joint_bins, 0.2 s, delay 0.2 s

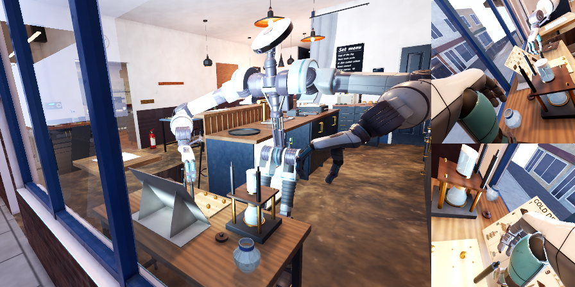R joints 52 66 -66 118 63 -41 1, 544 -210 905, 4 4 -100, 64 76 5, 35, tips 21 30 153, 34 86 155, 9 86 155. L joints 35 84 -37 104 129 -48 -66, 562 431 1052, 13 -23 -96, -47 84 -26, 68, tips 21 -14 153, 34 -102 155, 9 -102 154. Torso joints 553. Base. Camera 1310 658 1338, -73 -65 -22, -65 76 -6

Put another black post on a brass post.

124 125 127 123 125 132 126 64 128 126 129 128 130 128 128 130 128 128 128 128 128 128 128 128 146 128 128 128 128 128 128 128 128 128 128 128 128 128
